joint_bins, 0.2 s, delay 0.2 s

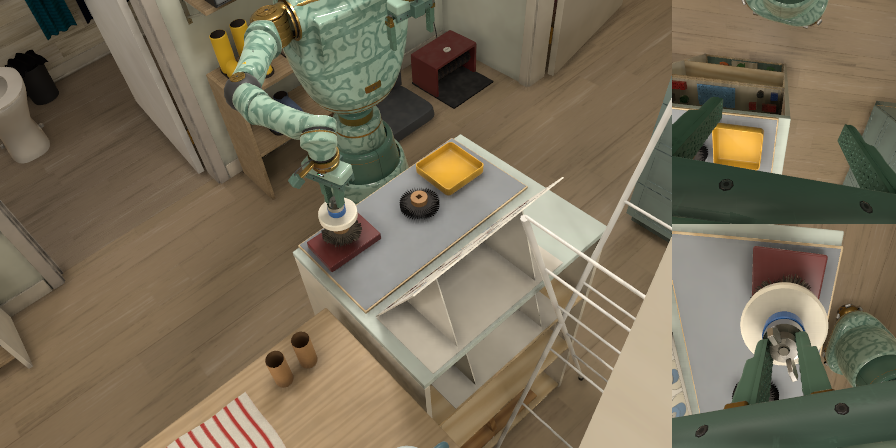R joints 102 45 -90 61 131 -117 -59, 586 -388 1079, 1 0 -100, -91 -40 -1, 23. L joints 132 23 -93 119 -87 102 -118, 310 48 1187, 0 0 -100, 0 100 0, 110. Torso joints 353. Base. Camera 1481 -746 2113, -61 24 -76, 52 84 -15

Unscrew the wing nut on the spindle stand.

122 126 137 124 124 124 59 0 127 128 127 128 127 127 129 255 130 128 128 128
